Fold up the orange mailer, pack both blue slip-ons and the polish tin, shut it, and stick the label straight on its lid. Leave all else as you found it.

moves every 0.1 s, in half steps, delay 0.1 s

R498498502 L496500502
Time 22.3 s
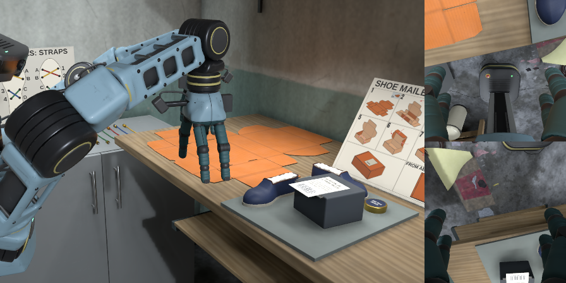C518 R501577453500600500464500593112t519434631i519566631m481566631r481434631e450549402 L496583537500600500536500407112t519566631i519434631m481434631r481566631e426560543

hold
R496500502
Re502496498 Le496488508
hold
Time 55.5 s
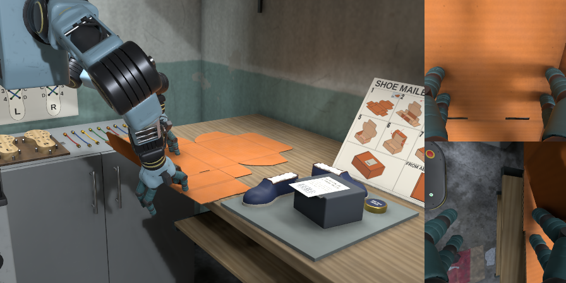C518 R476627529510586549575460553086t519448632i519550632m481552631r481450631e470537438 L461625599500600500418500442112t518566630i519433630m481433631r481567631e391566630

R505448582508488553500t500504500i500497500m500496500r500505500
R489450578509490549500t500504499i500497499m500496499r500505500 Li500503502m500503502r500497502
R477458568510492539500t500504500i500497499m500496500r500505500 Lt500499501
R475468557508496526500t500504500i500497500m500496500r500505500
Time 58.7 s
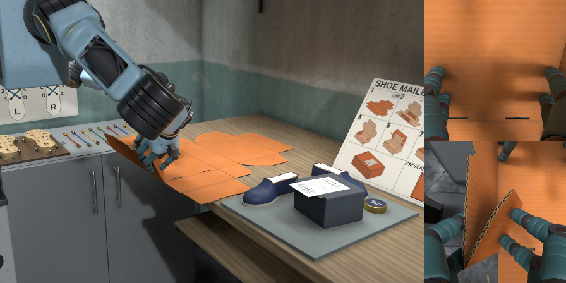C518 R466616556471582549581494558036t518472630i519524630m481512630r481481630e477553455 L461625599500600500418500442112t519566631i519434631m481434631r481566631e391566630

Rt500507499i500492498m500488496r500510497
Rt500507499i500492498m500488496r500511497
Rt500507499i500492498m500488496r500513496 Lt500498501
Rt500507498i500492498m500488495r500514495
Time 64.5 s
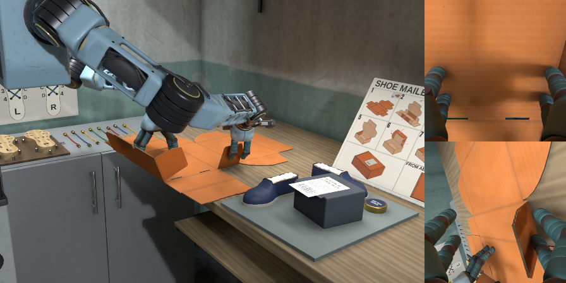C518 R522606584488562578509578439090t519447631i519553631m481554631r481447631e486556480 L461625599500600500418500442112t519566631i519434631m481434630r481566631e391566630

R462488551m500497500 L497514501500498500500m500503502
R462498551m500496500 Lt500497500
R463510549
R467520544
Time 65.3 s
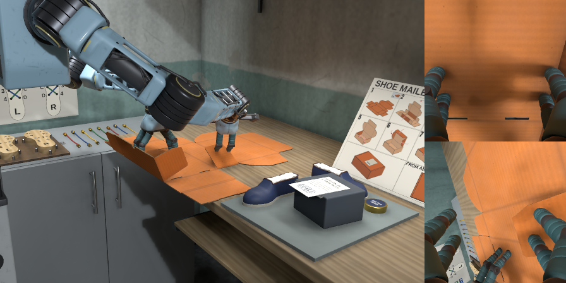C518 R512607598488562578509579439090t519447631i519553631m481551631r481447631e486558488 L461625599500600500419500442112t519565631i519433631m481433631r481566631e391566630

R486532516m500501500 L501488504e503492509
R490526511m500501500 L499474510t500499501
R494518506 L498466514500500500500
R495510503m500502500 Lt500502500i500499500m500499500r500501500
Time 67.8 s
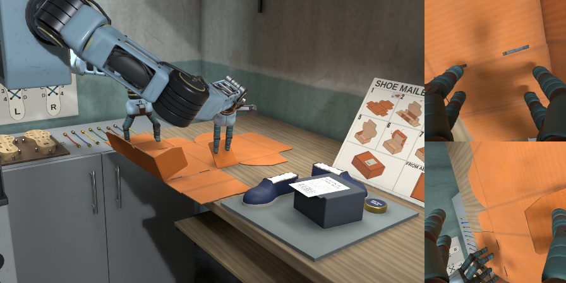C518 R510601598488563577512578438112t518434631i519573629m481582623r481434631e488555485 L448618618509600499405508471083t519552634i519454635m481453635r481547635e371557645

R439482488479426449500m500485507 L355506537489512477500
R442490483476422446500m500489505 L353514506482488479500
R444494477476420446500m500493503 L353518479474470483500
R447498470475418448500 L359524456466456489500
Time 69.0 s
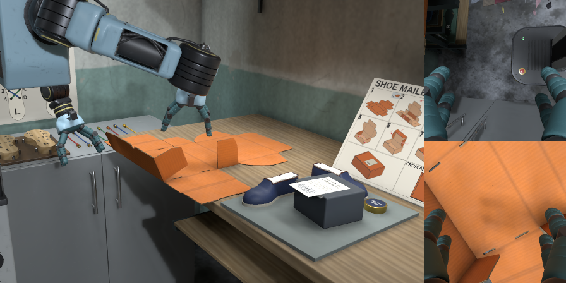C518 R486599583488597520599509514112t518434631i519566631m481566631r481434631e495542495 L403627600542586470420518442106t519561631i519439631m481439631r481561631e331530647

R463518460470412471500
R470548471476430477500e496498539
R477584482484458486500e488518530
R487608489e482534522
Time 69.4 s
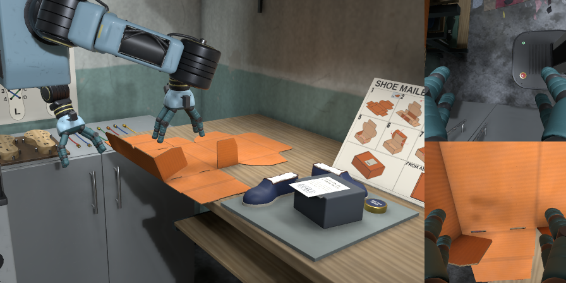C518 R480603577499600502584500554112t518434631i519566631m481566631r481434631e495540500 L404627598543585469420519443106t519561631i519439631m481439631r481561631e331532647

R492610493e480540515 L501500496
R494594494
R494572494
R494552494
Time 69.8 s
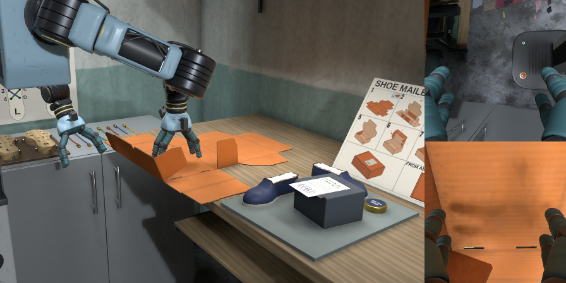C518 R479620576500600499581500558112t518434631i519566631m481566631r481434631e492545503 L404627598543585469420519443106t519561631i519439631m481439631r481561631e331532647

R496534494
R499524496
R499518497
R499516497
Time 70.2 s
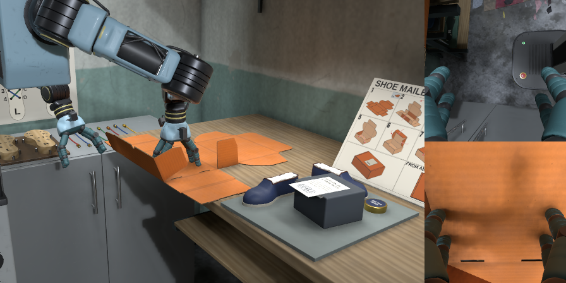C518 R479625576500600500581500558112t518434631i519566631m481566631r481433631e491548503 L404627598543585469420519443106t519561631i519439631m481439631r481561631e331532647

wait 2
Ri500499501r500501501
hold
Rr500502501
hold
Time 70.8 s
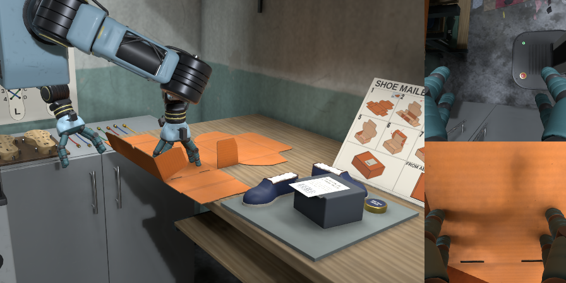C518 R479625576500600500581500558112t518433631i519567631m481566631r481433631e491549503 L404627597543585469420519443106t519561631i519439631m481439631r481561631e331532647

Rt500501501
hold
Rt500502501i500498501 L503500499
Rr500502501
Rr500503501
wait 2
Rt501502500 L505508523525496495500t500496500i500505500m500505500r500495500
Rm500499500 L512514546547492490500
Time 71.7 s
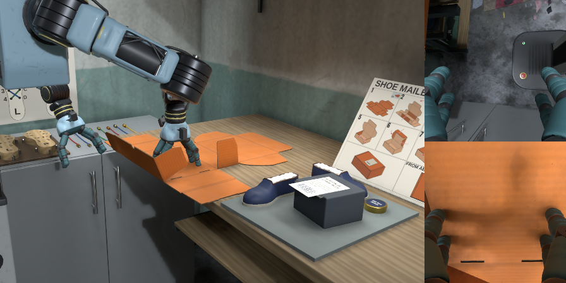C518 R479625576500600500581500558112t518434631i519567631m481566631r481433631e491549503 L404627597543585469420519443106t519561631i519439631m481439631r481561631e331533647

L531512565556488485500t500496500i500505500
Ri500497500m500498501 L550502571548488482500t500496500i500505500m500504500r500496500
Rt500502501 L567488564527492488500t500496500i500505500m500504500r500496500
L576478550506498496500t500496500i500505500m500504500r500496500
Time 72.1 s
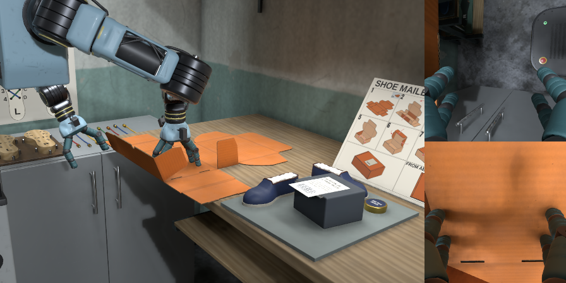C518 R479625576500600500581500558112t519434630i519567631m481567631r481433631e491549503 L408629606549587491425537446095t519556632i519445631m481444631r481556631e331536645

Ri500497501r500503502 L584464528480506502500t500497500i500505500m500504500r500496500
Rt500502502r500504502 L584456507462510506500t500496500i500504500m500504500r500495500
L580450486451512509500i500504500m500504500e543500523
Ri500497502 L575448470447510508500t500496500i500504500m500504500r500495500e546506519
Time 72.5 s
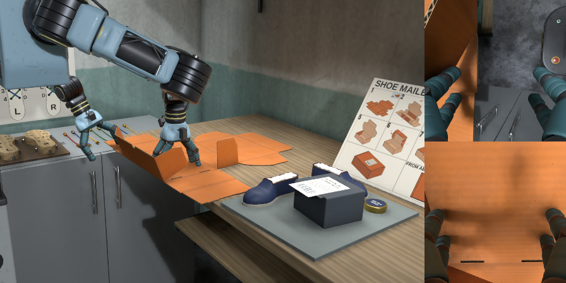C518 R479625576500600500581500558112t519434631i519566630m481567631r481433631e491549504 L418626612550586491425538446084t519552632i519452631m481448631r481552631e334538647

L563454462456508506500t500496500i500504500m500504500r500495500
Rt501503501m500498501 L552464458467506504500i500504500m500504500r500495500
L539474464t500496500i500504500m500504500r500495500
L532482468t500496500i500504500m500505500r500495500
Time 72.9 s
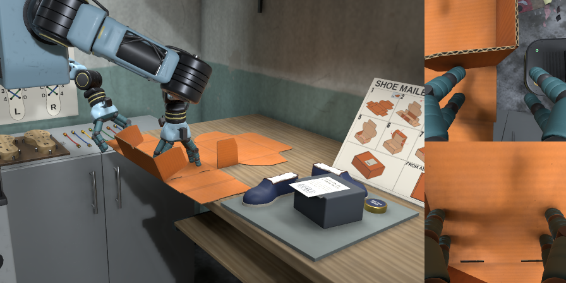C518 R479625576500600500581500558112t518433631i519566631m481566631r481433631e491548504 L430618607544582465420518442073t519547632i519458631m481453631r481545631e341539649

Rt500503501 L525490477i500504500r500495500
Rr500505502 L520494479498500499500t500496500i500504500m500505500r500495500
L516498482t500496500i500505500m500505500r500495500
L513498485t500496500i500505500m500505500r500495500
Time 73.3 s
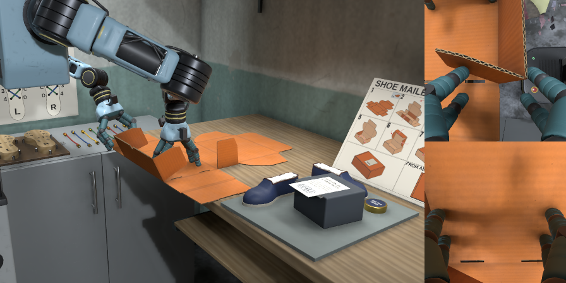C518 R479625576500600500581500558112t519434631i519566631m481566631r481433631e491548503 L434616603544581461420515442065t519543632i519462631m481458631r481540631e344543649

Ri500496502 L513500487t500496500i500505500m500505500r500495500
Rt501504500r500505501 L512500489t500496500i500505500m500505500r500495500
L510500489499500502500t500495500i500505500m500505500r500495500
Ri500496501 L509500490t500495500i500505500m500505500r500495500
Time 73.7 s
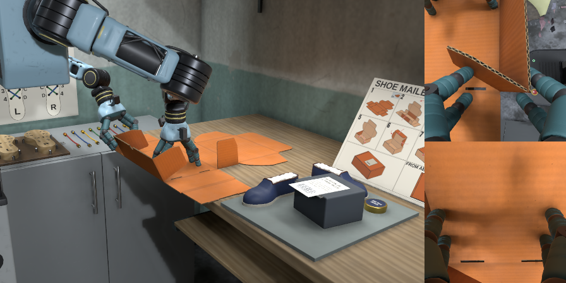C518 R479625576500600500581500558112t519434631i519567631m481566631r481434631e491548503 L436616601544581461420515442054t519538632i519468631m481463631r481535631e346545649

Rt500503501m500497501 L509498490t500495500i500501500m500505500r500495500
Rr500505502 L509500490t500495500m500505500r500495500
Rt500503502 L508500488t500500499m500505500r500495500
Ri500495502 L506500487m500505500r500495500
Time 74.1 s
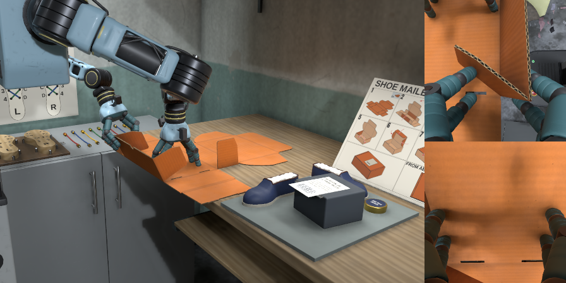C518 R479626576501600500581500558112t519434630i519567631m481567631r481434630e491549503 L437616599543581460420514442047t519533632i519470631m481469631r481529631e347546649

L505500485m500505500r500494500
L504500482t500501500m500506500r500499500
Rm500497501r500506503 L504500482497500501500m500506500
L503502484497500503500m500506500
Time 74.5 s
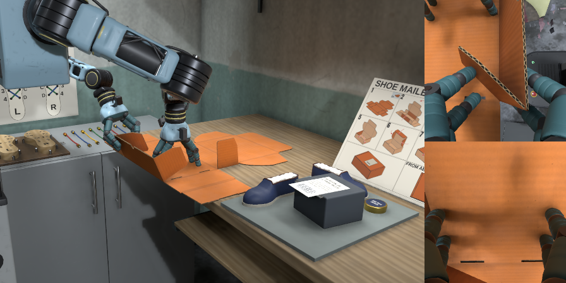C518 R479625576500600500581500558112t519434631i519566631m481566631r481434631e491549503 L438616597543581460420514442048t519534631i519470631m481475631r481525631e348547648

Rt500504502 L501502484496500505500m500506500
L501502485496500505500m500506500
L500500487496500505500m500506500
Ri500495502 L501500490496500505500m500506500
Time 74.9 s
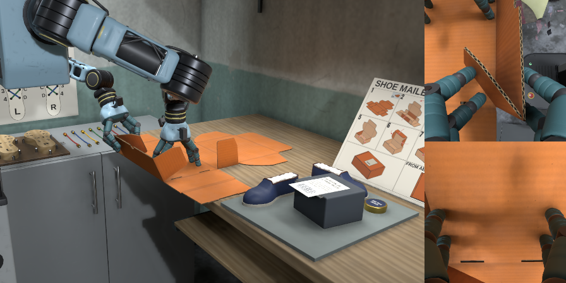C518 R479625576500600500581500558112t519434631i519566631m481566631r481433631e491548503 L438616595542581459420512442049t519534631i519470631m481482631r481526631e350549648

L501500492496500505500m500506500
L502500494496500505500m500506500
L503500497496502507500t500494499i500510498m500509496r500490497
L506500500
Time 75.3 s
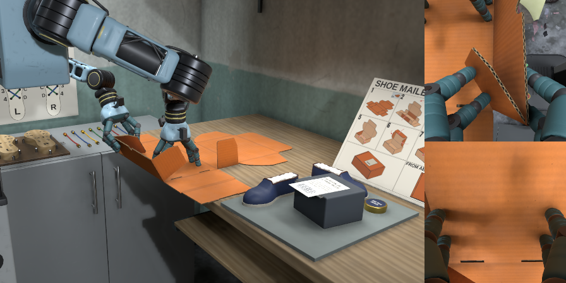C518 R479625576500600500581500558112t519434631i519566631m481566631r481434631e491548504 L438616594539581457419508442049t519534631i519470631m481487632r481526631e350550648

Rr500507502 Lt500493500i500510498m500507497r500490498
L504498499499500502500t500494499i500508498m500509496r500491498
Lt500494499i500508498m500511496r500490497
Lt500493499i500508498m500512496r500488497
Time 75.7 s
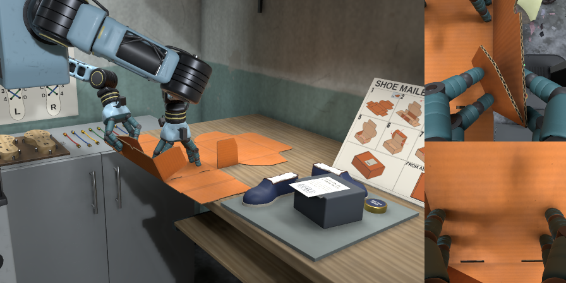C518 R479625576500600500581500558112t519434631i519566631m481566631r481434631e491549503 L439616594537582456419506442031t519527630i519480629m481492630r481519630e352550648

L500500500t500493499i500508498m500512496r500488497
Rm500497502 Lt500493499i500508498m500512495r500487496
Lt500494499i500507498m500513494r500486495
Ri500494502 Li500506498m500515492r500485494
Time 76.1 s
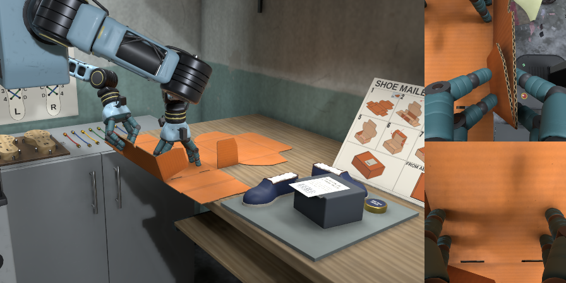C518 R479625576500600500581500558112t519434631i519566631m481566631r481434631e491549503 L439616594537582456419505442017t519521629i519488627m481496629r481514629e352550648

Lt500495498i500505498m500517491r500485494
Rm500496501 Lt500495498i500504498m500519489r500484493
Lt500497499i500502499m500512494r500490496
Rt500504501 L502500501t500500501i500499500m500502499r500499499
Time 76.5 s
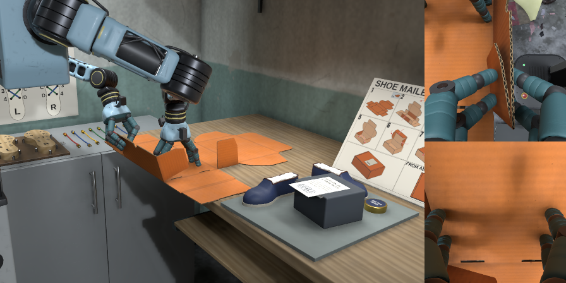C518 R479625576500600500581500558112t519434631i519566631m481566631r481434631e491549503 L439616594537582456419506442007t519518629i519495625m481496629r481513629e352550648

L501498504t500502500i500497501m500498500r500502500
L502494507t500504500i500495501m500496500r500504500
L500486513t500509500i500488502m500488500r500509500
L496472520t500524501i500471504m500466500r500525500
L489458526t500535501i500453503m500458501r500540499
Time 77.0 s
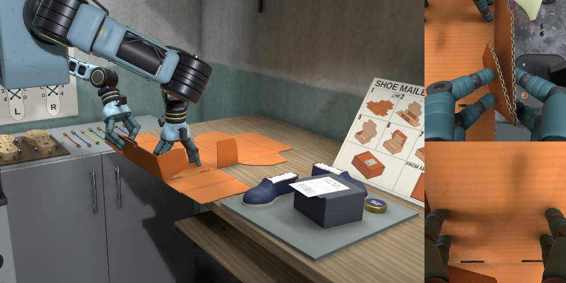C518 R479625576500600500581500558112t518434631i519566631m481566631r481434631e491549503 L439615595537582456419505442018t519523629i519490626m481491630r481518630e352549648

Ri500494503 L482444534t500527501i500456501m500465501r500532500
L477432539t500511500i500476500m500479500r500518500
L472428539i500494500r500505501
L479434546494490504500t500498500r500500501
